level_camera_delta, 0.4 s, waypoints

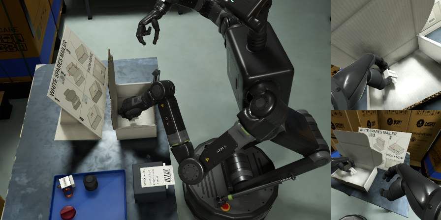R -66 890 1164, 6 82 -57, -99 0 -10, 29, tips 15 25 124, 24 69 125, 6 69 125, -10 40 66, -21 39 60. L -131 1026 862, -11 99 13, 99 10 6, 21, tips 15 -30 124, 23 -66 125, 6 -66 125, -10 -42 56, -22 -41 51. Base. Camera 1852, 0 76 65, 100 0 0

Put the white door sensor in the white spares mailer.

R500500500500500500501t500500500i500500500m500500500r500500500l500500500 L497503533535500501485t501485496i499507498m499507497r500500500l501500500
